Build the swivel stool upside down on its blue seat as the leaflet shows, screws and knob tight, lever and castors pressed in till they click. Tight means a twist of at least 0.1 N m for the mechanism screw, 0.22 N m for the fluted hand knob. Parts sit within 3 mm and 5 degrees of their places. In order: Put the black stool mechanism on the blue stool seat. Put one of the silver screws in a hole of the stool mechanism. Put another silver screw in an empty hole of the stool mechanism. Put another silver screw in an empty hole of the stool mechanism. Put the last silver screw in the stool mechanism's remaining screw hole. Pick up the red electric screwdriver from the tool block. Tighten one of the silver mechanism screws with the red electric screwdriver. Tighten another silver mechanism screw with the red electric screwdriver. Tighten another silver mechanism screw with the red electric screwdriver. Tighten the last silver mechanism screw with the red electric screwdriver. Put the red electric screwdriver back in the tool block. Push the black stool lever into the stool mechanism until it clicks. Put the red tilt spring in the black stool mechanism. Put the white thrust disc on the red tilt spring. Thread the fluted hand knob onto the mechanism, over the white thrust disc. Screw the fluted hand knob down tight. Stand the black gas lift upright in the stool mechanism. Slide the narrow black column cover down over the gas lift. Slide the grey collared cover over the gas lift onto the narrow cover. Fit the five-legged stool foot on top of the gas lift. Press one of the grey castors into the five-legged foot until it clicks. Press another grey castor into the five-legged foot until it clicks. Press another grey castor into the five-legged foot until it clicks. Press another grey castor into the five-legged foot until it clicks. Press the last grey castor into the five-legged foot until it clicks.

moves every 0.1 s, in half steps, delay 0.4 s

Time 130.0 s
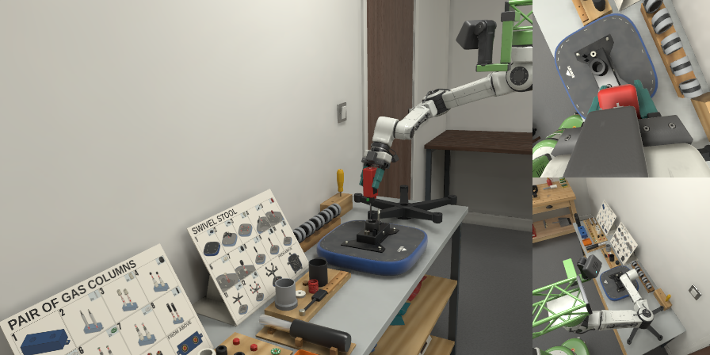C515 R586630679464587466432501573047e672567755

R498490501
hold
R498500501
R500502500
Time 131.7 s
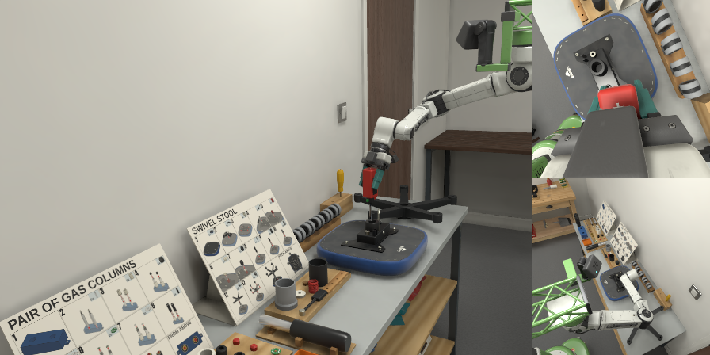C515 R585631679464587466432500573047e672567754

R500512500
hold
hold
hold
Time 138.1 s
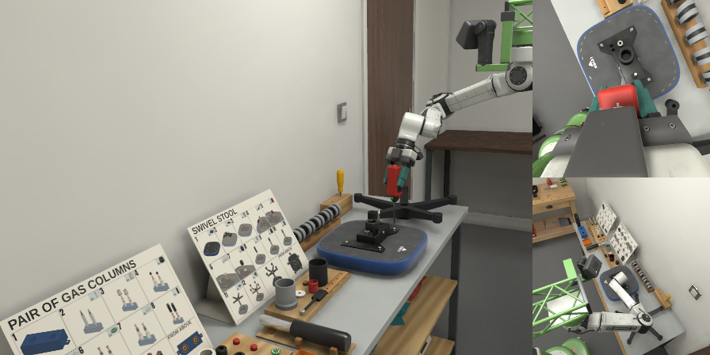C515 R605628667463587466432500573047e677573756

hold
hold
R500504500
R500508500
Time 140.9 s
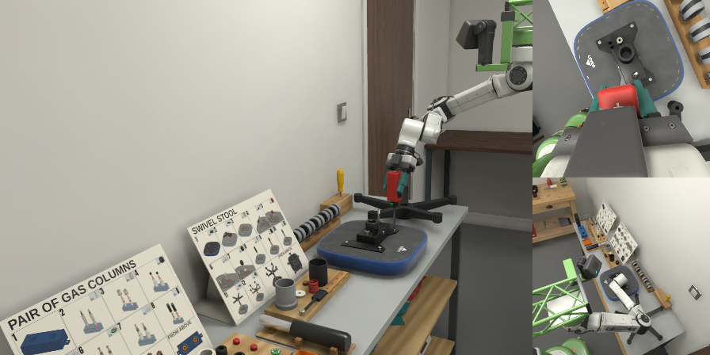C515 R605632667463586466432500573047e678575756

R500510500
hold
R500510500
hold
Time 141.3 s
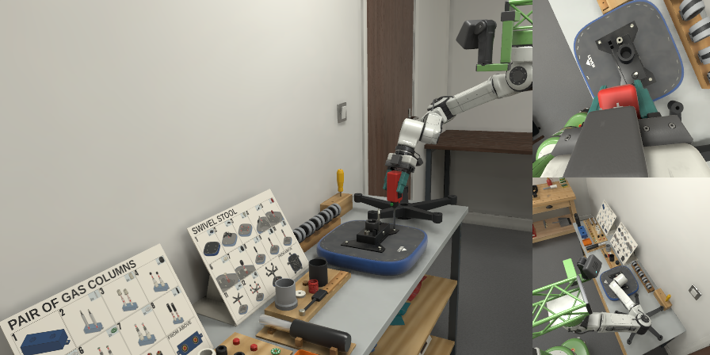C515 R605632667463586466432500573047e678575755

hold
R500510500
hold
R500510500
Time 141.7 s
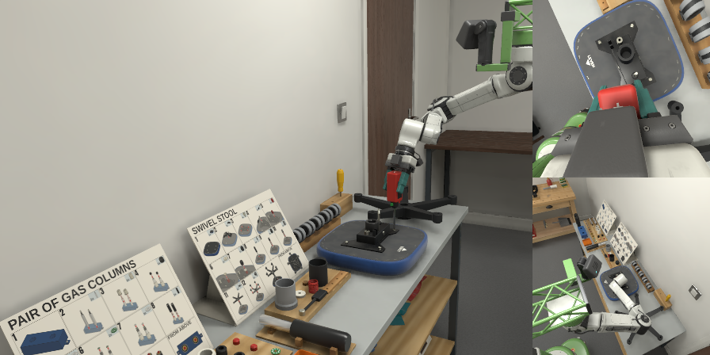C515 R605632667463586466432500573047e678575755

hold
hold
hold
hold
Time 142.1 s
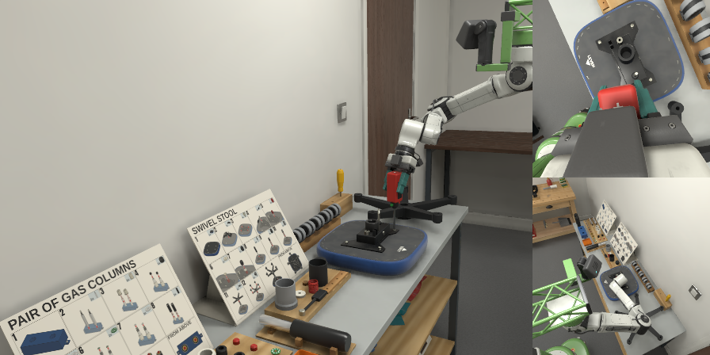C515 R605632667463586466432500573047e678575755

hold
hold
hold
hold
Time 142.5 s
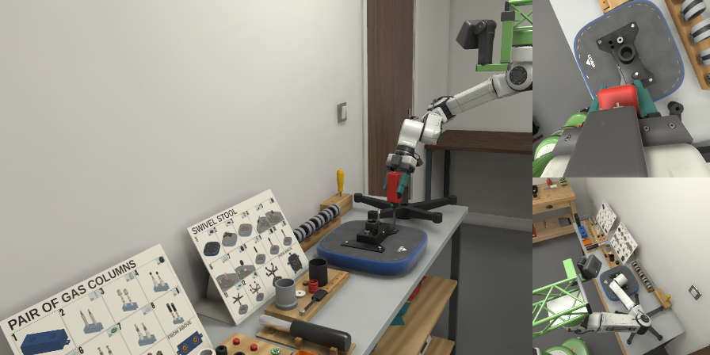C515 R605632667463586465431500572047e678575755

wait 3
R500508500
R500504500502502499500
R500500500500500500500e496494501
R500498500
R500496500500500500500
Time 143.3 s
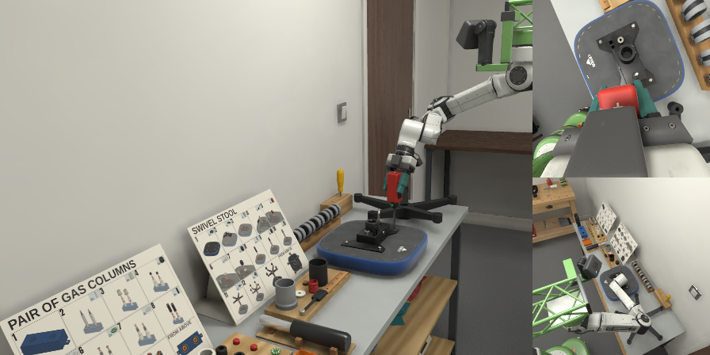C515 R605632667464586465431500572047e678575755

hold
R500490500
R500484500
R500468500
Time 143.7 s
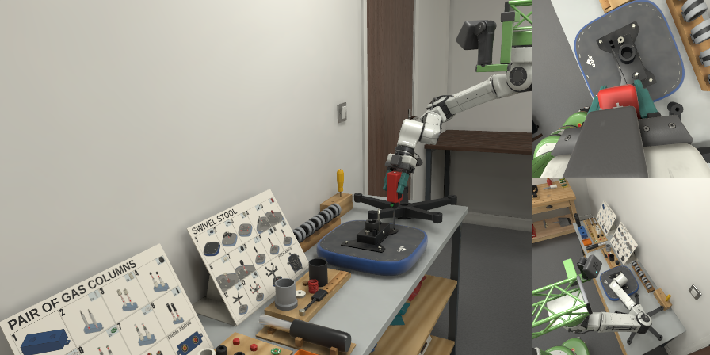C515 R605632667464586465430500572047e677574756

R499458496
R488468474
R473478447
R464490428e438498443
R459498422500502500500e435500434
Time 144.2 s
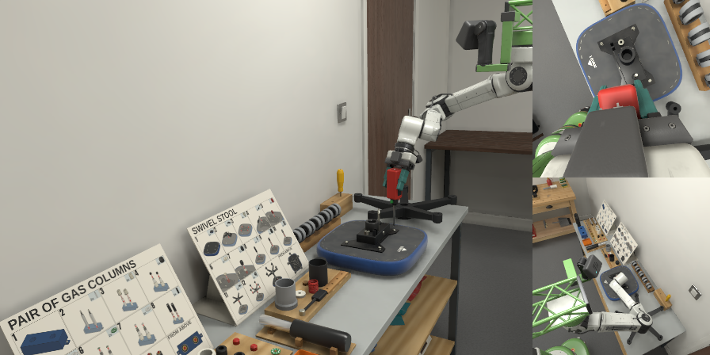C515 R605627666464586465430500572047e676571756

R459500419e440504430
R459502419500502500500e444504426
R459502419e449502425
R458502420e453502424
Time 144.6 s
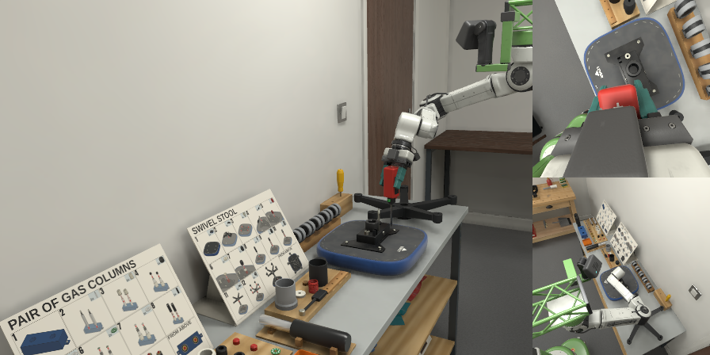C515 R598625653464587465431500572047e664570746

R459502422498502501500e457500423
R463500426e463498426
R477500451e477496451
Re491500481
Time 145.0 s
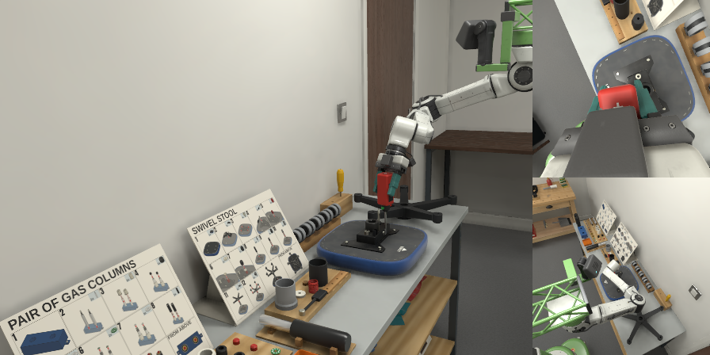C515 R589626636464587466431500573047e653571730

hold
hold
hold
R500510503
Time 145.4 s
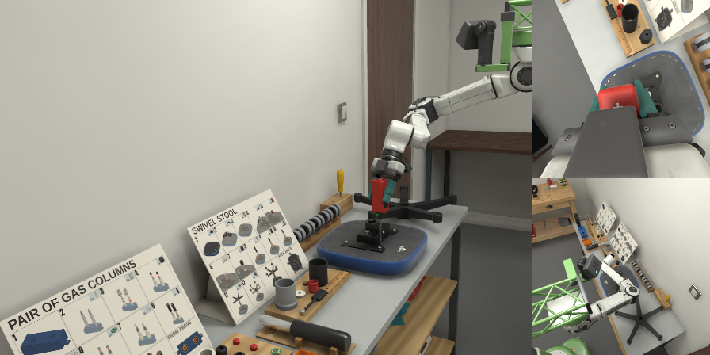C515 R583626625463587466432500573047e648570720

R500522503
R500520503
R500510500
R500506500
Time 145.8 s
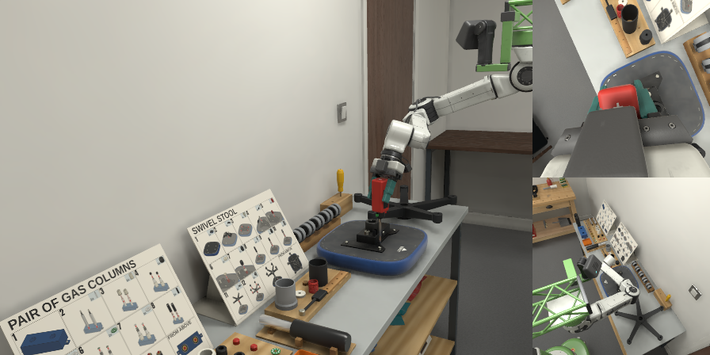C515 R583627626463586466432500573047e648571720

R502506499
hold
R501502502
hold
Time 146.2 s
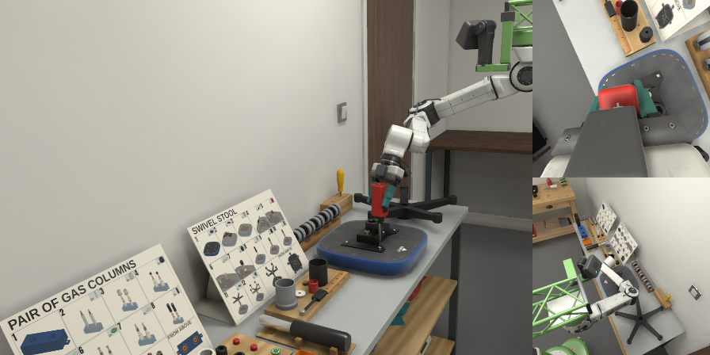C515 R583631626463586466432500573047e649573719

hold
R502504499
R502508499
R500510500
R500512500
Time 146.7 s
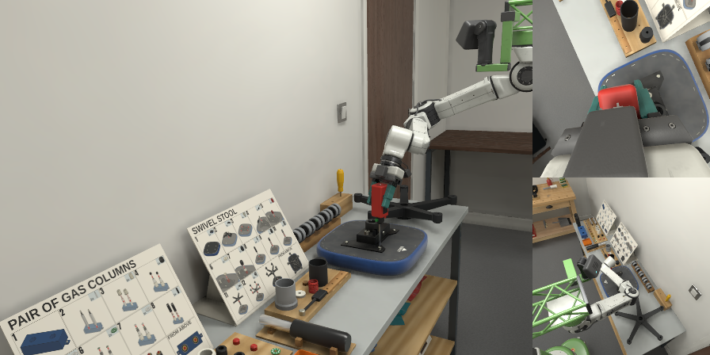C515 R583631626463586465432500573047e649574719

hold
hold
hold
hold
R501512502
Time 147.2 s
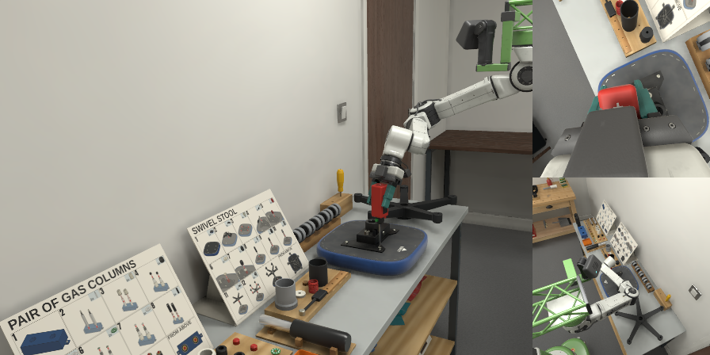C515 R583631626463586465432500573047e649574719

hold
R500512500
hold
R502512499
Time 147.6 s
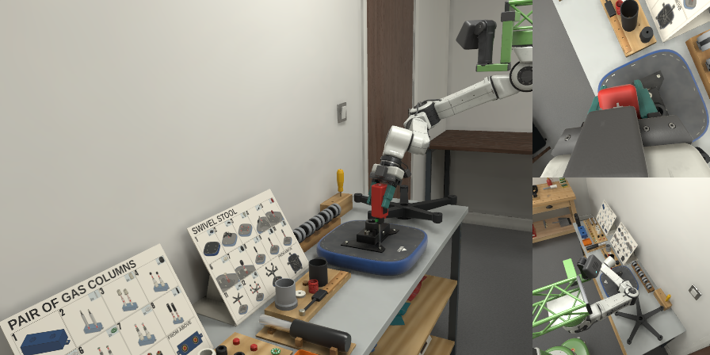C515 R583631626463586465432500573047e649574719

hold
hold
R500512500
hold
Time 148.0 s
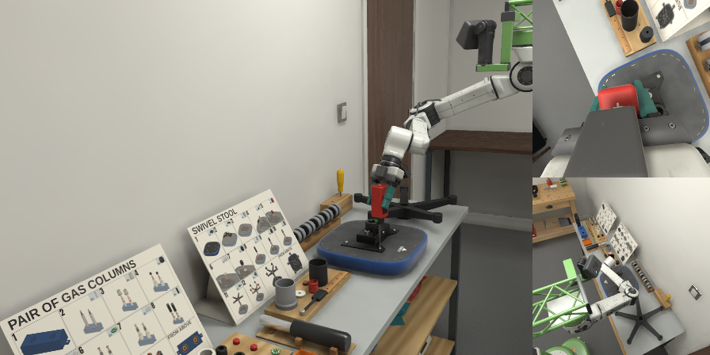C515 R583631626463586465432500573047e649574719

hold
hold
hold
R501512502
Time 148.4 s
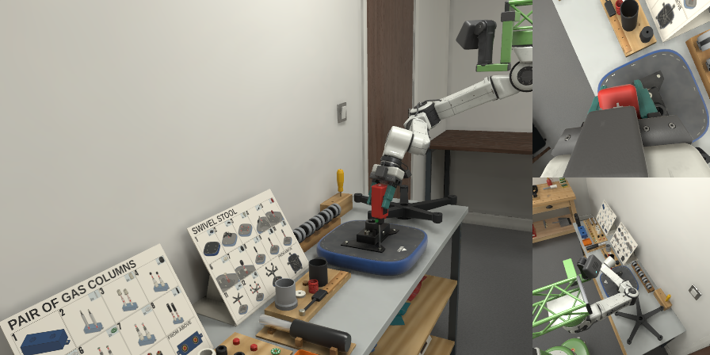C515 R583631626463586465432500573047e649574719

hold
hold
hold
hold
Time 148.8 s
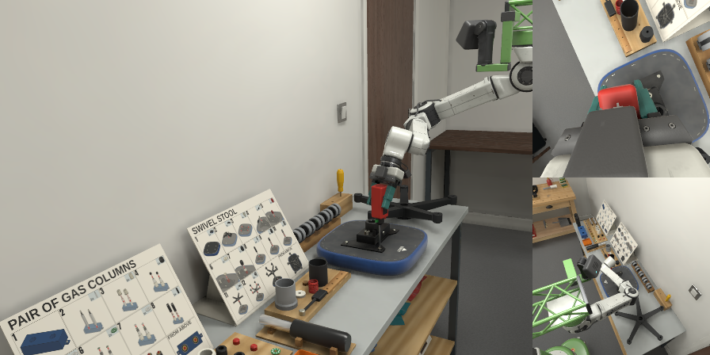C515 R583632626463586465432500573047e649574719

R500512500
hold
hold
hold
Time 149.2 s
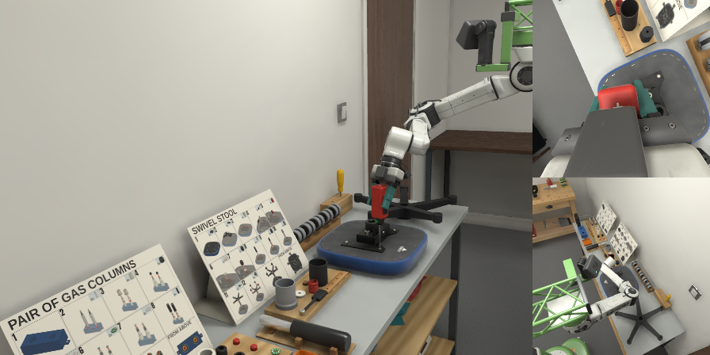C515 R583632626463586465432500573047e649574719

hold
hold
hold
hold
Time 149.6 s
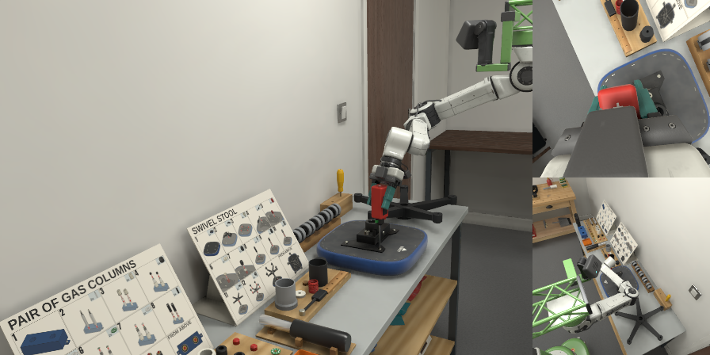C515 R583632626463586465432500573047e649574719

R502512499
hold
R501510502502502499500
R501510502
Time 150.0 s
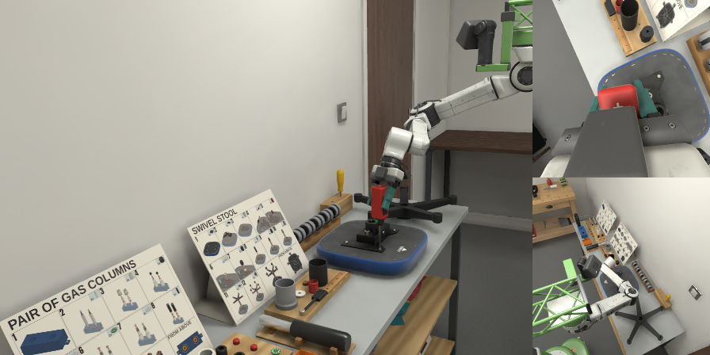C515 R583632626463586465432500573047e649575719

hold
hold
hold
hold
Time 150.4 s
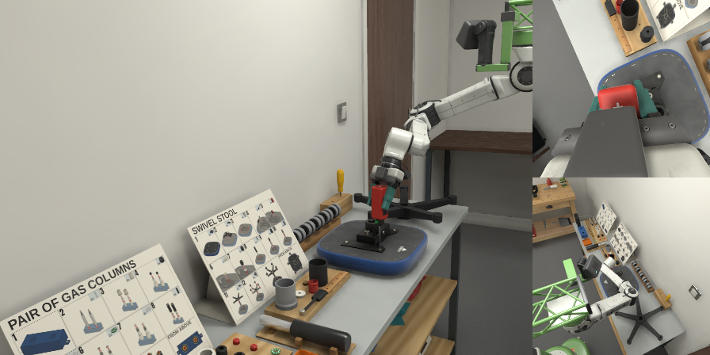C515 R583632626463586465432500573047e649575719

hold
hold
hold
hold
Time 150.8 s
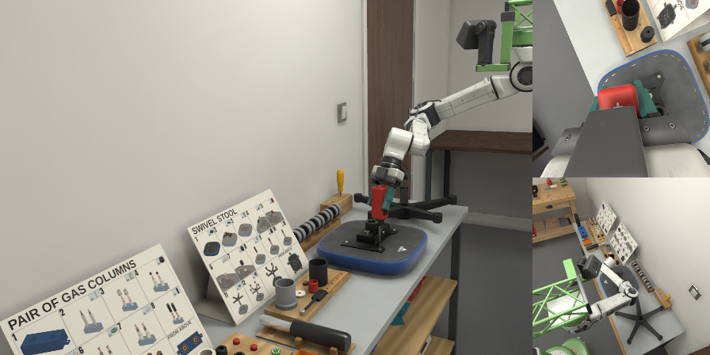C515 R583632626463586465431500572047e649574719

R500506500502504499500
R500504500502502499500
R500500500502500499500
R500498500
R500496500
hold
R500492500
R500486500
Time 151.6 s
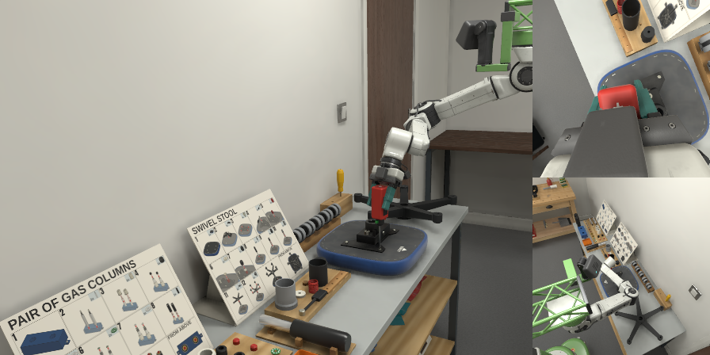C515 R583632625464586465430500572047e649574719

R500474500e493480504
R498462501e491474505
R486454512e491468508
R471470522e494474508
R452484533e494480505
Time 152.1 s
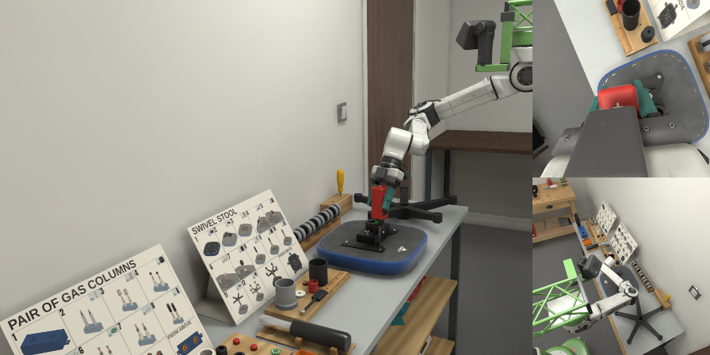C515 R583632625464587465430500572047e648573719

R439496539500502500500e494486500
R433504545e493488495
R434504543500502500500e493488492
R434502543e491486489
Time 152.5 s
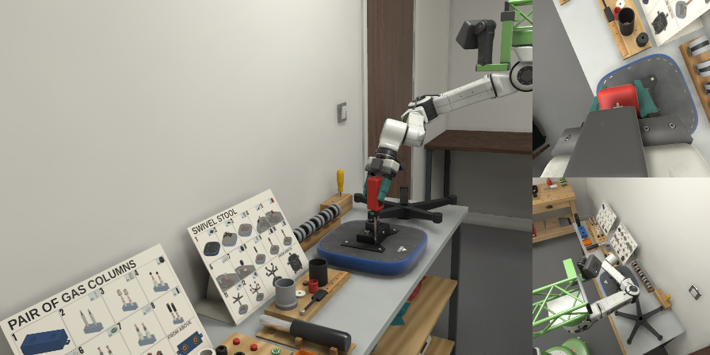C515 R577625629464587466431500572047e647567720

R437500541498502501500e491490487
R460500527e495494491
Re497496497
hold
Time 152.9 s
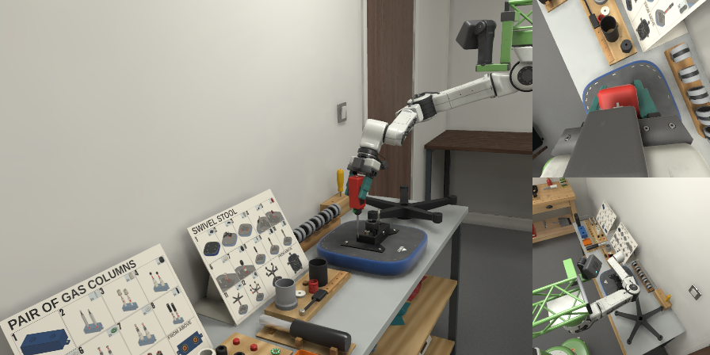C515 R563626639464587466431500573047e645565718

hold
hold
R503510500
R502522499
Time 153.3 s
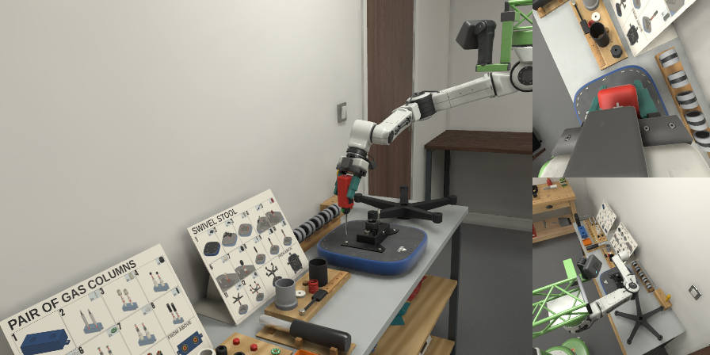C515 R558626642463586466432500573047e644564717

R502520499
R500510500
R501506502
R502506499
hold
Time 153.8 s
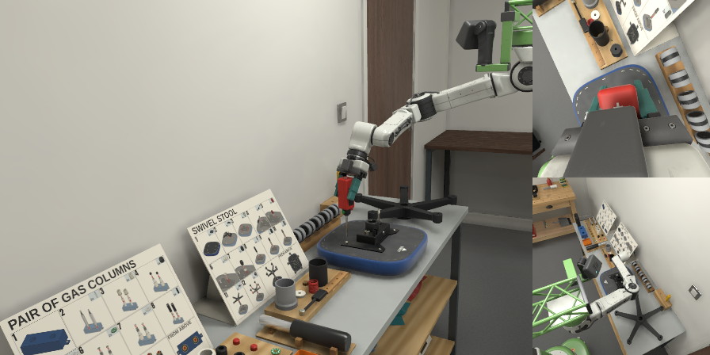C515 R558630642463586466432500573047e645566716

R503500500
hold
hold
R500500500502500499500
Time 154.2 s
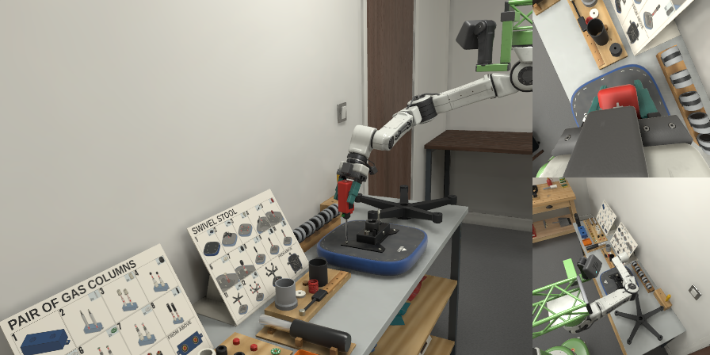C515 R558631642463586466432500573047e645567716

hold
hold
R501502502
R501506502
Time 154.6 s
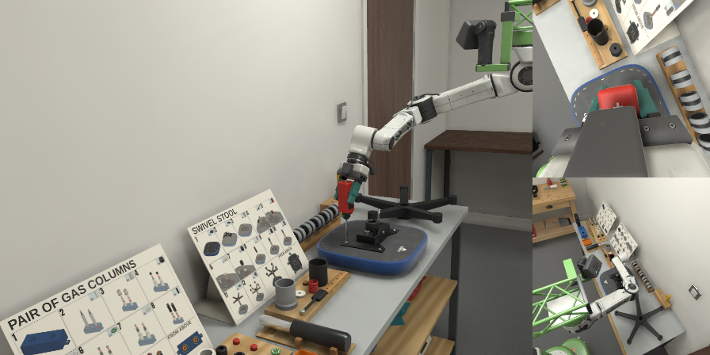C515 R558631642463586466432500573047e645567716

R502508499
R502510499
hold
hold
R501510502
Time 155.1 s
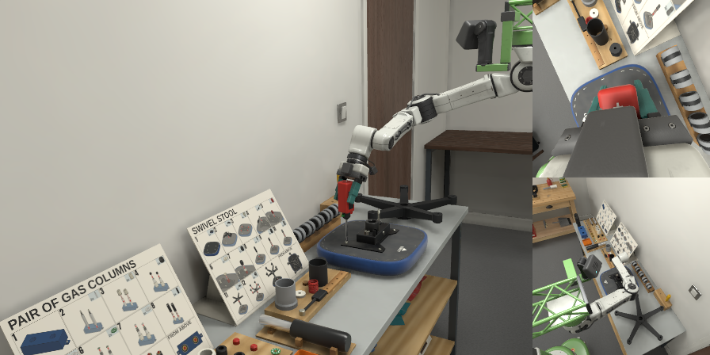C515 R558631642463586466432500573047e645567716

hold
hold
hold
R502510499
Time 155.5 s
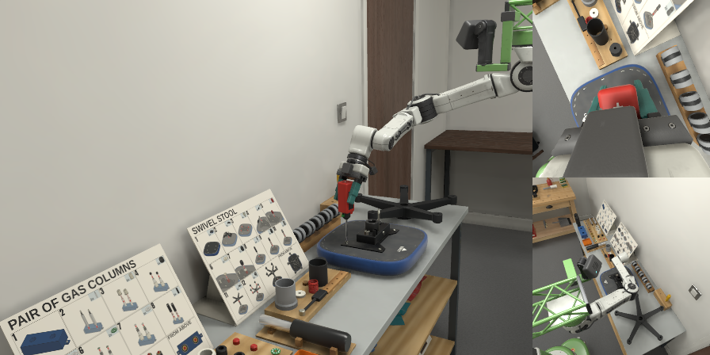C515 R558631642463586466432500573047e645567716

hold
hold
R501510502
hold
